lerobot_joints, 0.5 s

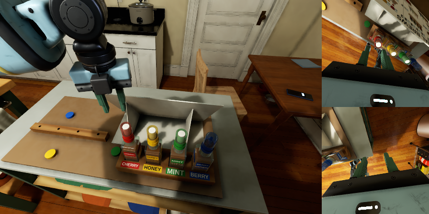R joints 129 84 -84 116 -77 110 -136, 361 -444 321, 0 0 -100, -17 -98 0, 49. L joints 121 32 -79 109 105 -103 88, 422 116 321, 0 0 -100, 15 -99 0, 33. Torso joints 456. Base. Head -1 45. Camera 166 -3 574, 71 -1 -71, -2 -100 0
{"right_j1.pos": 128.5, "right_j2.pos": 83.8, "right_j3.pos": -84.2, "right_j4.pos": 115.8, "right_j5.pos": -77.4, "right_j6.pos": 110.4, "right_j7.pos": -135.6, "right_grip.pos": 44, "left_j1.pos": 121.3, "left_j2.pos": 32.1, "left_j3.pos": -79.1, "left_j4.pos": 108.9, "left_j5.pos": 104.5, "left_j6.pos": -102.7, "left_j7.pos": 88.0, "left_grip.pos": 30, "t1.pos": 455.8, "forward.pos": 0.0, "left.pos": 0.0, "turn_left.pos": 0.0, "pan.pos": -0.9, "tilt.pos": 45.0}

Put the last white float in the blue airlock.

{"right_j1.pos": 128.6, "right_j2.pos": 83.6, "right_j3.pos": -84.2, "right_j4.pos": 115.9, "right_j5.pos": -77.3, "right_j6.pos": 110.5, "right_j7.pos": -135.3, "right_grip.pos": 44, "left_j1.pos": 121.3, "left_j2.pos": 32.3, "left_j3.pos": -79.0, "left_j4.pos": 109.0, "left_j5.pos": 104.5, "left_j6.pos": -102.7, "left_j7.pos": 87.9, "left_grip.pos": 30, "t1.pos": 455.8, "forward.pos": -8.2, "left.pos": 41.2, "turn_left.pos": -9.6, "pan.pos": -0.9, "tilt.pos": 45.0}
